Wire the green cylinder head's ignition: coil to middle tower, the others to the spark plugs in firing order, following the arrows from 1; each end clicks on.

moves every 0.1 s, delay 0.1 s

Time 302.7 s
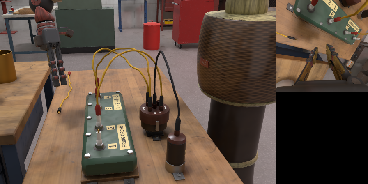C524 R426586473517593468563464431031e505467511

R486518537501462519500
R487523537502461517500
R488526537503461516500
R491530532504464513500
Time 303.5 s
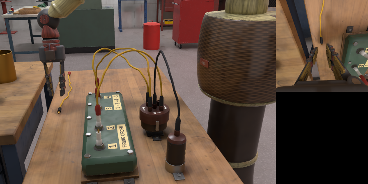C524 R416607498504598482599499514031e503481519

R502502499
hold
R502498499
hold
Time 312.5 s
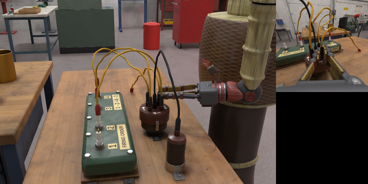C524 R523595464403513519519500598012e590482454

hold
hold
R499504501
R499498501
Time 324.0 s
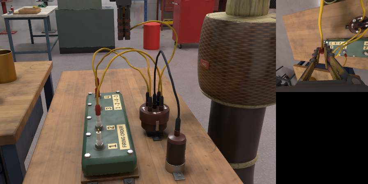C524 R485547499497595530517530406014e562414509

R497480461507469494500
R498483459508469493500
R498486457508470494500
R497491457508470494500
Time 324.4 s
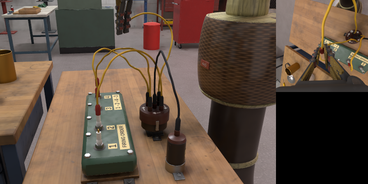C524 R484538480489592539563537431014e563413498

R497495456509470494500
R497499455510470494500e491510466
R497504454510470494500
R496509454511470494500
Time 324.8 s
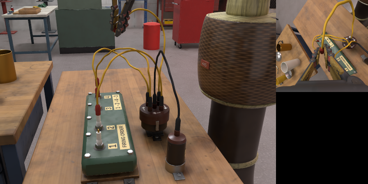C524 R483537463480588544585537464014e562415489

R497515455512470495500
R497519455512471495500
R497523455512471495500
R496529456513471496500
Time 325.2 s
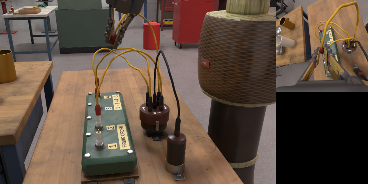C524 R481543443468582548594532509014e560423474

R496534457514471496500
R495540458515471497500
R494544459515472497500
R493548463514474498500
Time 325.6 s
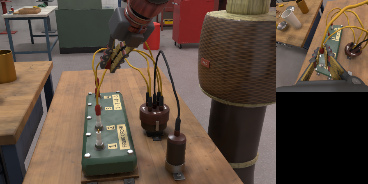C524 R479557424453574549584519551014e559439458

R492550468513477498500
R492548477511481499500
R491542485509485500500
R492531494505491500500
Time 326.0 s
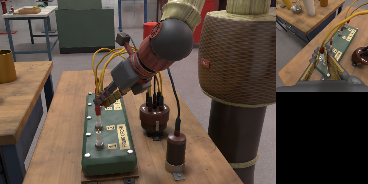C524 R476578409440566546563503577014e558461445

R493520501501496500500
R496509503
hold
hold
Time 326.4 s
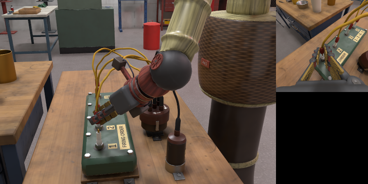C524 R473588408437564544557499582014e557470443

hold
hold
hold
R500498503
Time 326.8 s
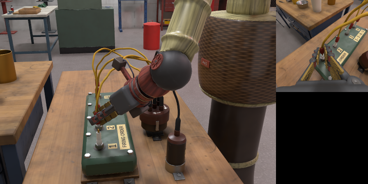C524 R473588408437564544557500582014e557470443

R500497504
R500497504
hold
R501498502
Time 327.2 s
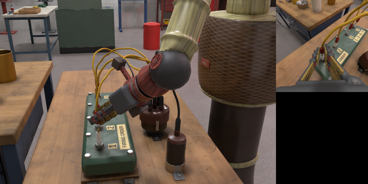C524 R473588408437564544557500582014e556470443

hold
R501500501
R502505500
R503509500
R503509500
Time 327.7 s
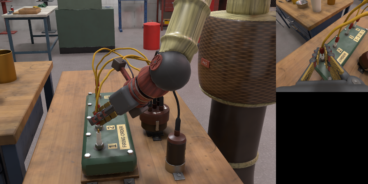C524 R473589408437564544557500582014e556471443

R502506501
R501504501
R501506502
R501510502
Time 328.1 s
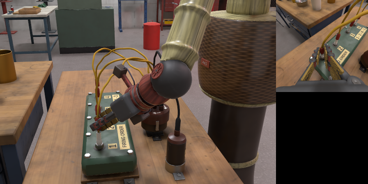C524 R474593408437564544557500582014e556474442

R501513501
R501517502
R501519502
R501517502
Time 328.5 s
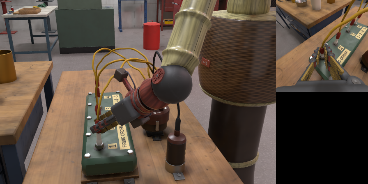C524 R474595408436563544557500582014e556478441

hold
hold
R501507502
R501498502
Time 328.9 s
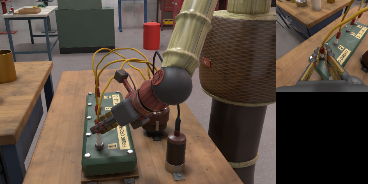C524 R474595408436562544557500582014e556479441

R501496502
hold
hold
R501496501499499500513
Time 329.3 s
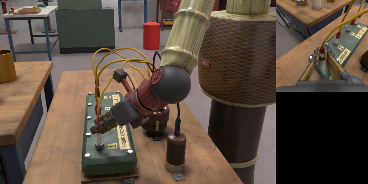C524 R474595408437564544557499582014e556476442

hold
hold
hold
hold
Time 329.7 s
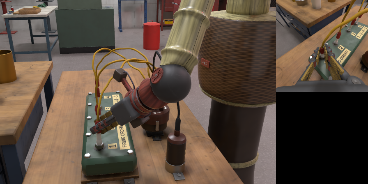C524 R474595408436564543556500583017e556475442

hold
R502497501
R508493497
R515485492
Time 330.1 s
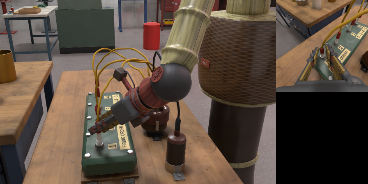C524 R474595408436564543556500583027e556475442

R522473487
R524461486
R524449486499501499500
R521442488499501498518
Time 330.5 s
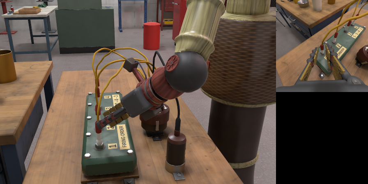C524 R482585402436564543556500583027e562467441

R517437490499501498500e514465505
R514437492499500498500
R511442495
R508449496500501499500
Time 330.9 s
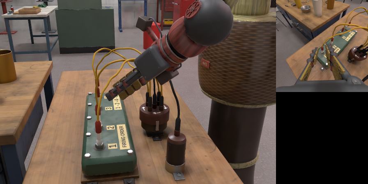C524 R489562398438566542556501583027e568450444

R505463498
R502475499
R501487501
hold
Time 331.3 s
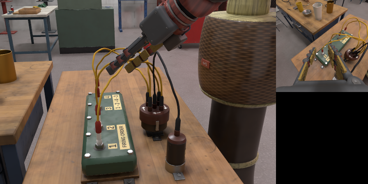C524 R491546396438567542556500583045e570440447

R501497503500500500500
hold
hold
hold
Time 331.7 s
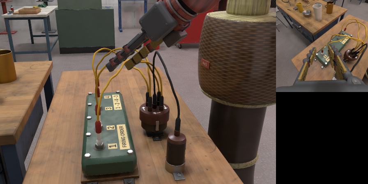C524 R491545396439567542556500583045e571439447

hold
hold
hold
hold
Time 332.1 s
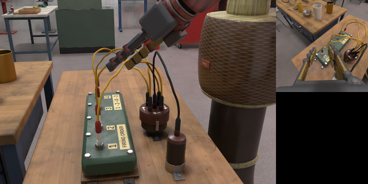C524 R491545396439567542556500583045e571439447

hold
hold
hold
hold
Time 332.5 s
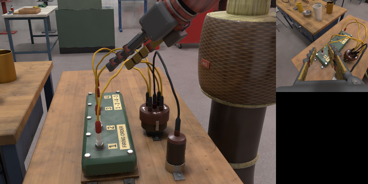C524 R491545396439567542556500583045e571439447

done
